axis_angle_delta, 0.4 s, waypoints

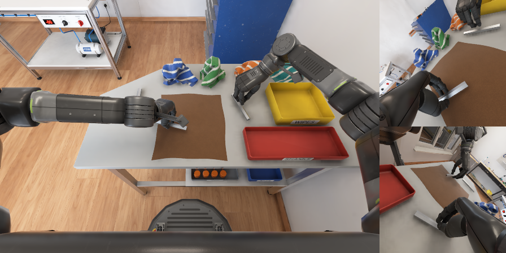R 530 -210 42, 0 0 -100, -29 96 0, 0, tips 15 42 124, 24 50 125, 6 50 125, -10 42 60, -22 40 55. L 427 77 38, 0 0 -100, -96 26 0, 11, tips 15 -33 124, 24 -59 125, 7 -59 125, -10 -43 56, -22 -42 51. Base. Head 0 55. Camera 90 0 553, 53 0 -85, 0 -100 0

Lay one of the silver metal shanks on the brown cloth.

right position: 0.0 0.0 0.0; gripper: 0.0; thumb: 0.0 0.3 -0.1; index: 0.0 -0.2 0.0; middle: 0.0 -0.2 -0.1; ring: 0.0 0.0 0.0; little: 0.0 0.0 0.0
left position: -0.3 -3.8 -0.7; rotation: 0.04 0.01 1.00 9.2; gripper: 0.0; thumb: 0.4 -2.2 -0.9; index: -0.3 1.2 -0.4; middle: -0.1 1.0 -0.5; ring: 0.0 0.1 0.1; little: 0.1 0.0 0.0
base: 0.0 0.0 0.0
head: 0.0 -0.1
